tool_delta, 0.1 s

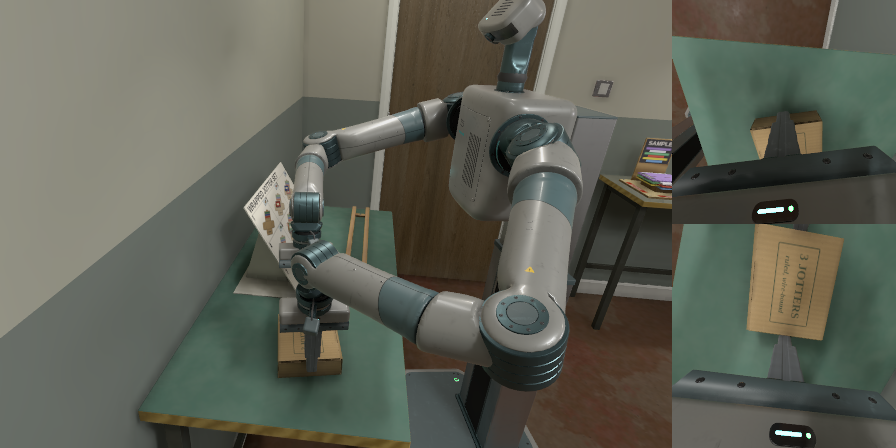R -44 621 845, 2 99 -13, -99 0 -12, 0. L -19 620 656, -1 99 13, -99 0 -13, 0. Base. Camera 670, 2 42 91, 100 -5 0

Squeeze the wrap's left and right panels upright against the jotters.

R503500500500501500500 L497500499500499500500
